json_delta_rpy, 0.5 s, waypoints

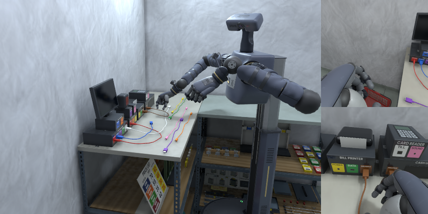R 497 -359 62, 30 39 -87, 80 -60 1, 19, tips 16 23 124, 15 71 126, 6 44 74, -10 40 66, -22 40 60. L 400 359 309, 17 -47 -86, -94 -34 0, 15, tips 17 -26 106, 17 -68 108, 7 -44 74, -10 -40 66, -21 -39 60. Base. Camera 638 1544 636, -7 -96 -29, -100 7 0

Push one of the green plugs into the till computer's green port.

{"right": {"position": {"x": -68.5, "y": 14.0, "z": 1.4}, "rotation": {"roll": 0.7, "pitch": -0.3, "yaw": 17.1}, "thumb": {"thumb_x": -0.3, "thumb_y": -0.5, "thumb_z": 0.2}, "index": {"index_x": -0.1, "index_y": 0.4, "index_z": 0.1}, "middle": {"middle_x": -0.1, "middle_y": 0.1, "middle_z": -0.8}, "ring": {"ring_x": 0.0, "ring_y": 0.0, "ring_z": 0.1}, "little": {"little_x": 0.1, "little_y": 0.0, "little_z": 0.0}}, "left": {"position": {"x": 0.3, "y": -0.1, "z": -0.1}, "thumb": {"thumb_x": -0.1, "thumb_y": 0.1, "thumb_z": 0.0}, "index": {"index_x": -0.2, "index_y": 0.0, "index_z": -0.1}, "middle": {"middle_x": 0.0, "middle_y": 0.0, "middle_z": 0.1}, "ring": {"ring_x": 0.0, "ring_y": 0.4, "ring_z": -0.3}, "little": {"little_x": 0.2, "little_y": 0.0, "little_z": 0.1}}}
